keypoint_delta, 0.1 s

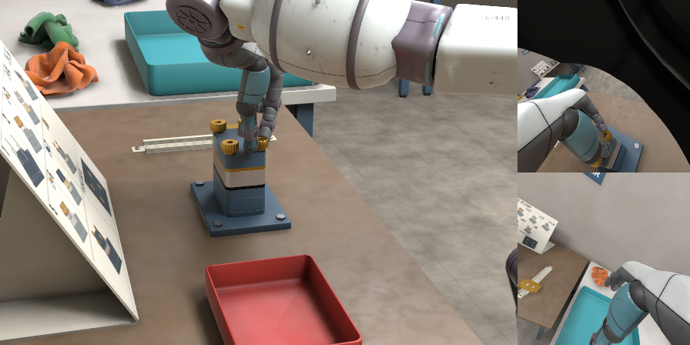R 56 141 1795, 0 100 0, -99 0 -13, 119, tips 21 -14 152, 30 130 154, 6 130 155. L 3 451 1157, 0 100 -1, -38 -1 -92, 7, tips 20 -37 153, 24 -76 154, 9 -54 87. Camera 585, 0 40 92, 100 -1 0

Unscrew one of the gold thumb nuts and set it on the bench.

R501500500499499500499499500 L501499498509500507488500496t503485496i502514495m500500497
